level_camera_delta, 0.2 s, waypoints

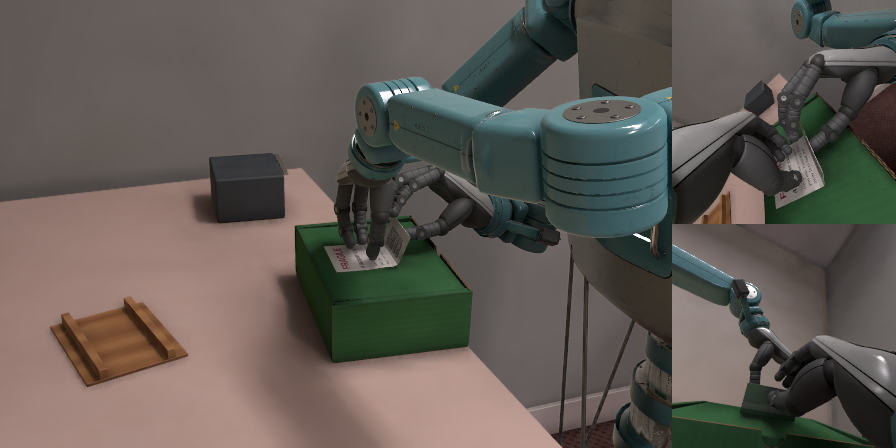R 81 409 971, -78 27 -56, -45 -87 20, 17, tips 16 31 124, 21 62 125, 4 63 125. L 36 431 955, 0 100 0, 39 0 -92, 26, tips 15 -26 124, 21 -67 125, 4 -67 126. Base. Camera 525, 0 39 92, 100 0 0

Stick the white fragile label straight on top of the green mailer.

R500501500500500500501t500500500i500500500m500500500 L500506499500500500501t500500500i500499500m500500500
